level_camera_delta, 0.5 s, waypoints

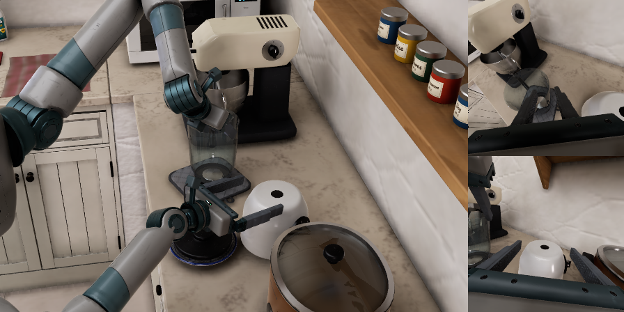R 79 948 1186, 76 17 62, 63 0 -77, 128. L -6 898 1389, 34 73 60, 83 7 -56, 46. Camera 1129, 1 58 82, 100 -2 0

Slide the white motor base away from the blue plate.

R442463452500500500500 L473439456500500501500
